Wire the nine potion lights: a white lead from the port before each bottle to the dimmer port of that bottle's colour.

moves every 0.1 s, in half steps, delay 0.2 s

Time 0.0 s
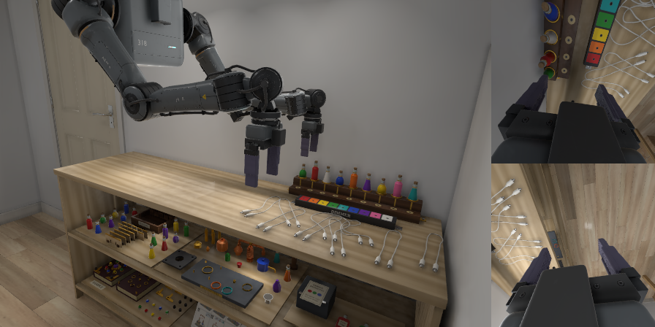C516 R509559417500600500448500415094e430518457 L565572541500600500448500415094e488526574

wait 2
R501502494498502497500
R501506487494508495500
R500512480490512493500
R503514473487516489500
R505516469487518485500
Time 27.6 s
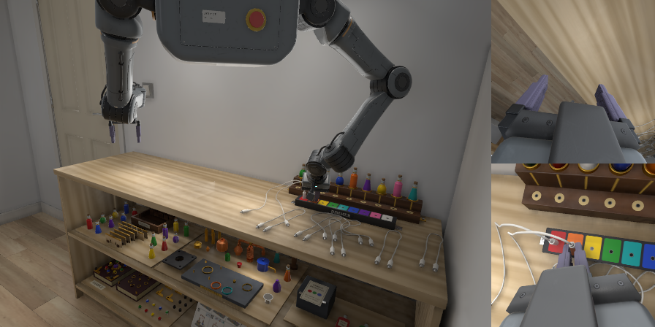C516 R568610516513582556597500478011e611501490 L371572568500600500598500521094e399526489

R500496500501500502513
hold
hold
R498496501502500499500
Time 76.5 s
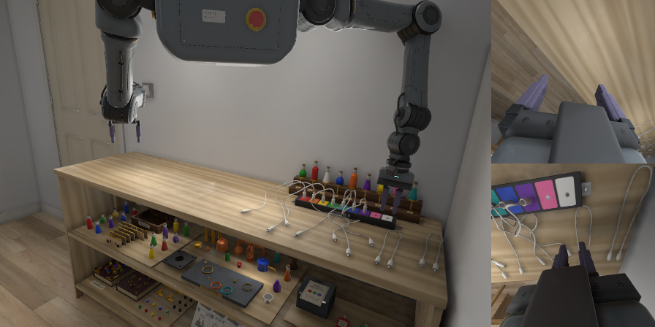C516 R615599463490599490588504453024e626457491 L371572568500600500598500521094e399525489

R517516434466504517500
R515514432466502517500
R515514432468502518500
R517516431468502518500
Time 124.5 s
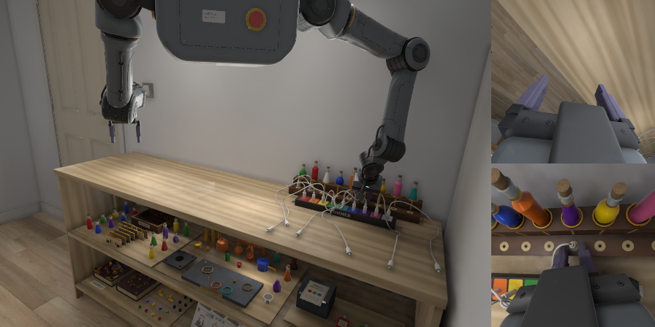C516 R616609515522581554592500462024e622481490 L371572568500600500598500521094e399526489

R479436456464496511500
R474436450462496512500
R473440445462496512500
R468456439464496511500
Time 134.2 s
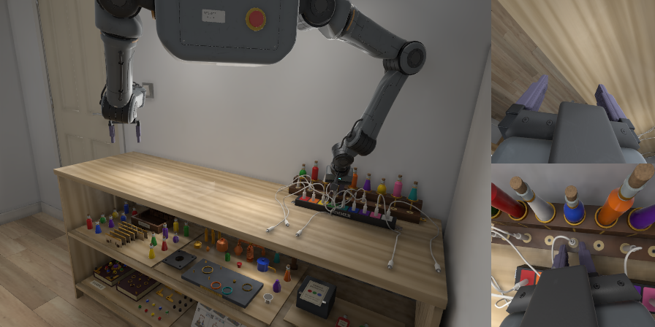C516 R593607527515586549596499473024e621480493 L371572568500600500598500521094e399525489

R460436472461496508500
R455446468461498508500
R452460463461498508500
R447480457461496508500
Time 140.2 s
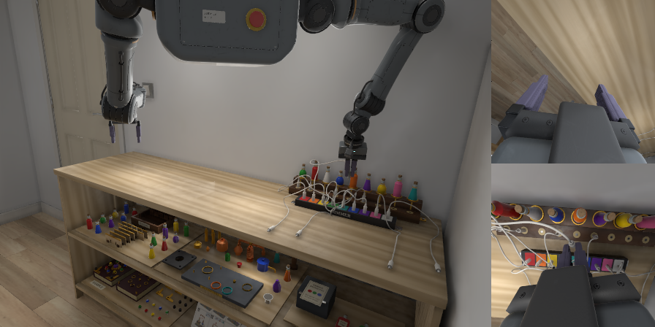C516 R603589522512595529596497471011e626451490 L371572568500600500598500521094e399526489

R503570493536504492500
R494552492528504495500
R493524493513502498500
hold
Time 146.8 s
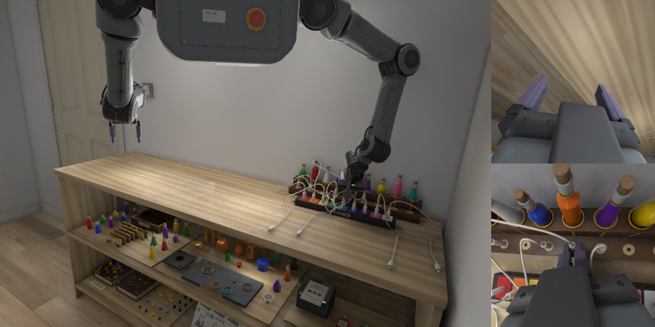C516 R605610522520580557594500467011e619485496 L371572568500600500598500521094e399525489

R498500501
hold
hold
R497506500498506501500
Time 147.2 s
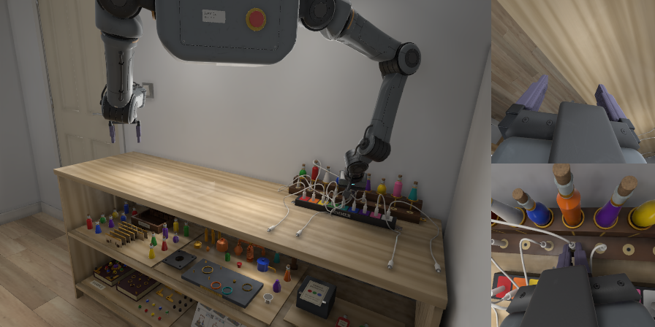C516 R605610522520581556594500467011e619483496 L371572568500600500598500521094e399526489

R496512498498510501500
R498514497500496500500
R498516497498480501500
R497518495496494501500
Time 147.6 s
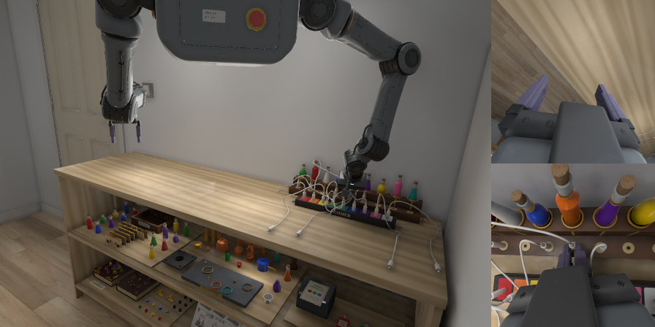C516 R605610522522581555593500463011e619484496 L371572568500600500598500521094e399525489

R495518496496514501500
R495518496496510501500
R495516496495496503500
R496510498495492503500
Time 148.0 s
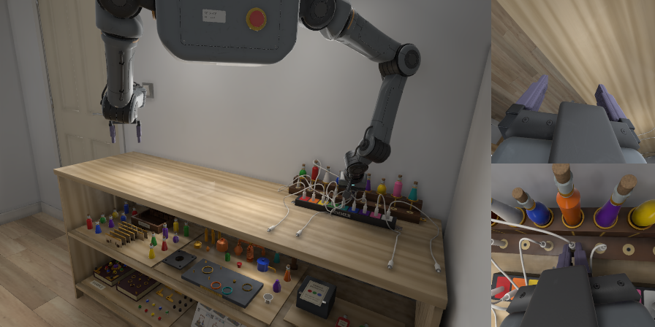C516 R605610522522580557594500465011e618485496 L371572568500600500598500521094e399525489

R497504500
hold
hold
R498500501
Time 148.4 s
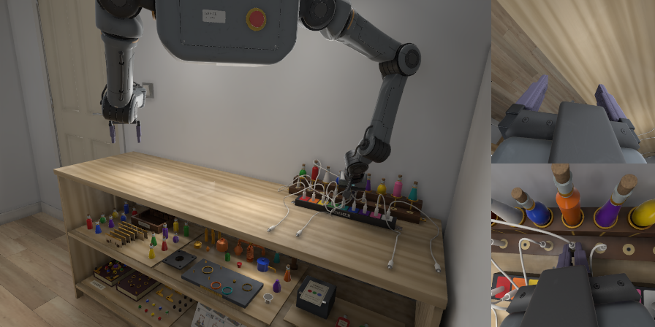C516 R605610522520580556594500467011e619484496 L371572568500600500598500521094e399526489

R498498501
hold
hold
R498498501500500500513
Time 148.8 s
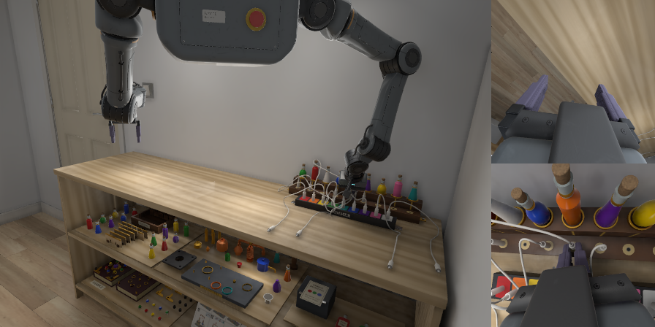C516 R605610522520581555594500467011e619483496 L371572568500600500598500521094e399525489

hold
hold
hold
hold
hold
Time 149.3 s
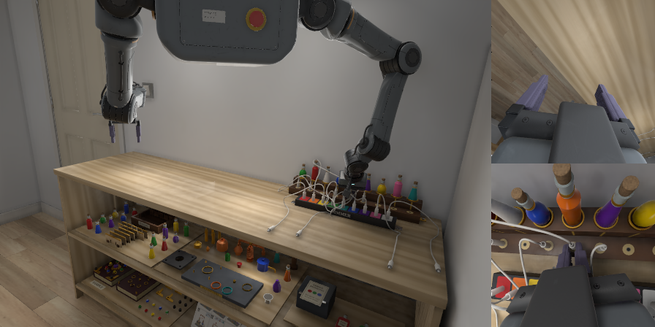C516 R605610523520581555594500467019e619483496 L371572568500600500598500521094e399525489

R500496497497500502500
R495476486484502509500
R486452478472506515500
R470436472468506518500
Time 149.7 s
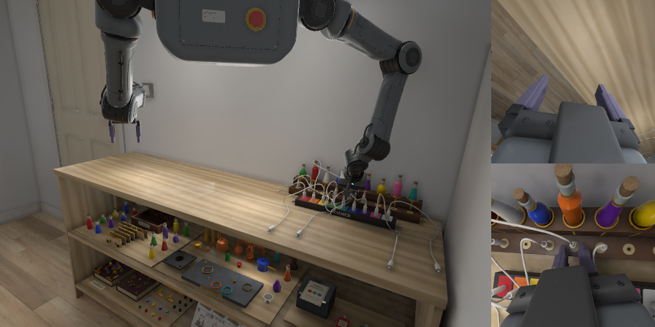C516 R605609522519582554594500467024e620482496 L371572568500600500598500521094e399525489

R451432469467506519500
R438434465465506520500
R434442466465506520500
R429462460467506519500
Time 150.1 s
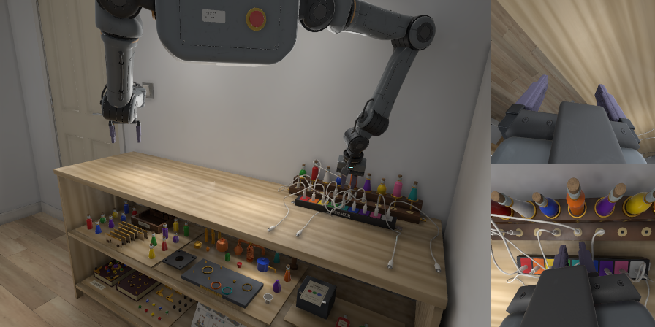C516 R598597517510593534592504462024e625462494 L371572568500600500598500521094e399525489

R426482455467508519500
R422500450464506518500
R418512448464506518500
R417520446467506519500
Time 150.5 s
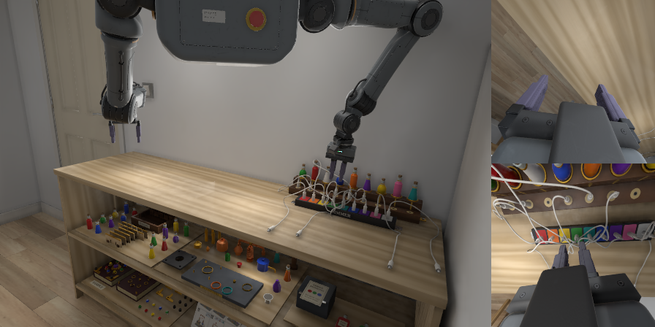C516 R583588508497599510589507456024e626454492 L371572568500600500598500521094e399525489

R417522446467506519500
R417524446467508519500
R417524446467508519500
R420528447467506519500e471568538
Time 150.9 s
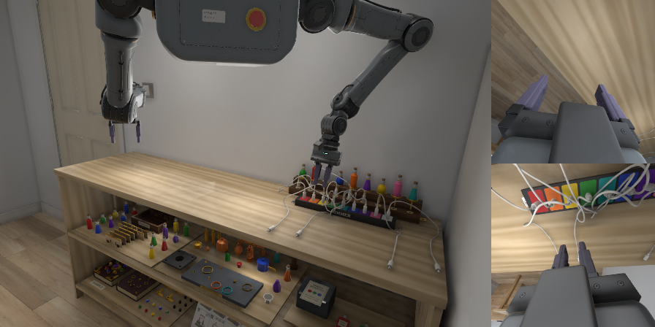C516 R565591496483597485586508450024e624465497 L371572568500600500598500521094e399525489

R421530448467506519500
R421532451467506519500
R420532447467506519500
R421532448467506519500
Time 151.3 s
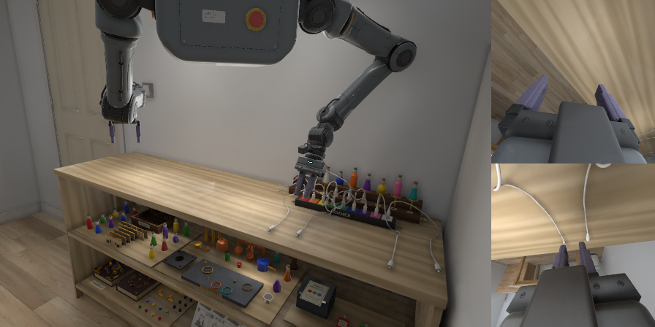C516 R547597485468587463582506444024e618480505 L371572568500600500598500521094e399526489

R426534452467506519500
R440538462467506519500
R460538475472506515500
R482532488484504509500
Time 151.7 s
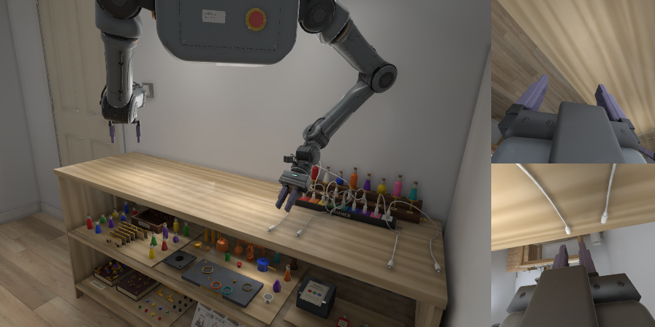C516 R530605474454569444579503439024e607497509 L371572568500600500598500521094e399526489

R496522498
hold
R501504502500500500500
hold
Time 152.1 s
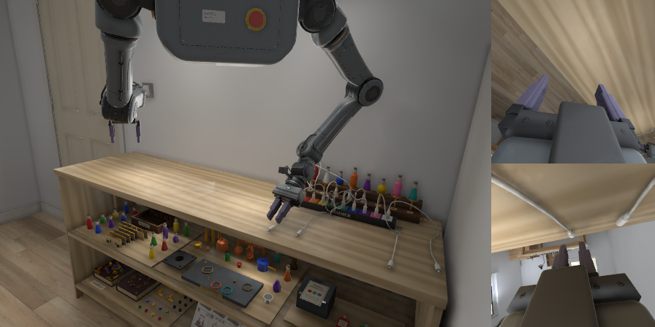C516 R524612470448557437577500436024e599506510 L371572568500600500598500521094e399526489

R500500500
hold
hold
R497508495500504500500
R495516489500506500500
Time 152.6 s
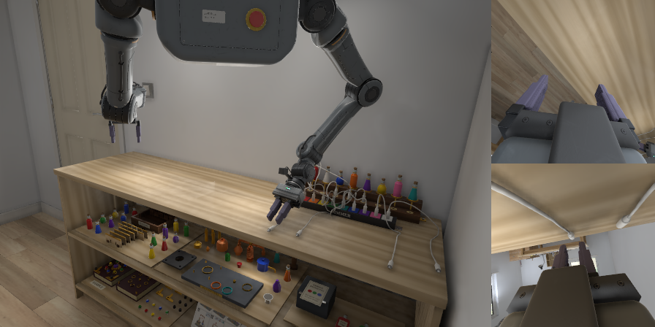C516 R524612470447557437577500436024e599507510 L371572568500600500598500521094e399526489

R495518489
R496518498
R498518501
R500514500
